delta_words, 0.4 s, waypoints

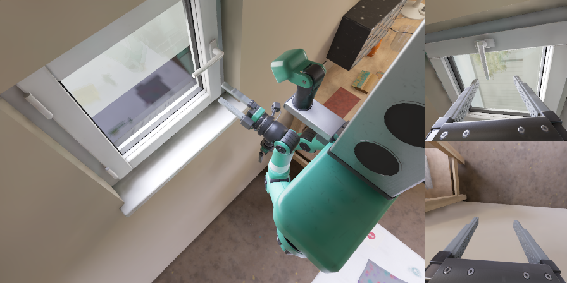R 204 1419 635, 0 100 0, -73 0 -69, 80. L -10 709 533, -76 -19 62, -16 98 11, 80. Camera 2401, -6 89 46, 100 6 0

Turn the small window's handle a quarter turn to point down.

R right 0 tipaway 0 L left 16 up 36 away 6 tipaway 1 cw 1 tipright 2
